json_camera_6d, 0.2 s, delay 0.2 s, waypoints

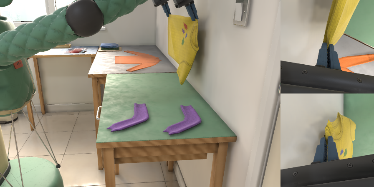R 246 -344 1095, 44 82 36, -88 48 -2, 5. L 170 -476 1451, 42 81 40, -88 47 -2, 3. Base. Camera 1220, 0 -94 -35
{"right": {"position": [0.246, -0.344, 1.095], "rotation": [0.193, 0.309, -0.931, -0.877, 0.479, -0.022], "gripper": 0.005}, "left": {"position": [0.170, -0.476, 1.451], "rotation": [0.200, 0.346, -0.917, -0.884, 0.467, -0.017], "gripper": 0.003}, "base": [0.000, 0.000, 0.000]}

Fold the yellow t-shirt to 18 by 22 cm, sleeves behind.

{"right": {"position": [0.249, -0.346, 1.091], "rotation": [0.090, 0.349, -0.933, -0.861, 0.498, 0.103], "gripper": 0.002}, "left": {"position": [0.216, -0.482, 1.453], "rotation": [0.085, 0.352, -0.932, -0.865, 0.491, 0.107], "gripper": 0.001}, "base": [0.000, 0.000, 0.000]}
